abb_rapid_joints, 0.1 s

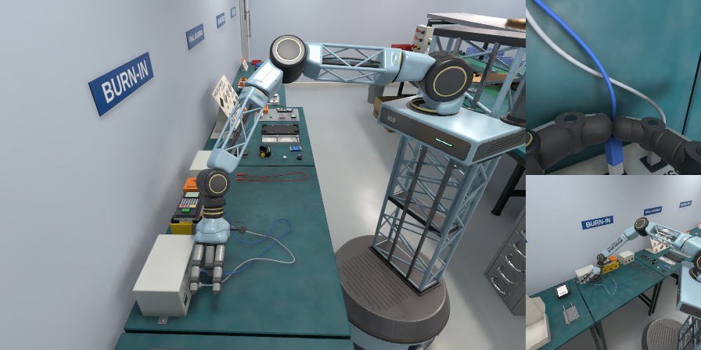R joints 33 81 45 77 -34 28 -56, 888 33 27, 22 43 -87, 41 77 49, 0, tips 0 -13 158, 30 110 168, 0 8 160, -30 109 168. Torso joints 660. Base. Camera 990 620 756, -35 -76 -55, -90 43 -2
MoveAbsJ [32.9,80.6,45.2,77.2,-34.1,28.4,-55.7], vmax, fine, tool0;
g_MoveTo 0.0;
Set_thumb [0.0,-13.0,158.3];
Set_index [30.3,110.3,168.2];
Set_middle [0.0,8.2,160.2];
Set_ring [-30.3,109.3,168.2];
Set_torso [659.7];
Set_base [0.0,0.0,0.0];

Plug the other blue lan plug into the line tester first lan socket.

MoveAbsJ [32.7,81.0,45.4,76.3,-34.0,28.9,-56.1], vmax, fine, tool0;
Set_thumb [0.0,-11.0,157.2];
Set_index [30.3,110.2,168.3];
Set_middle [0.0,5.3,159.1];
Set_ring [-30.3,109.2,168.3];
Set_base [0.2,0.0,0.0];
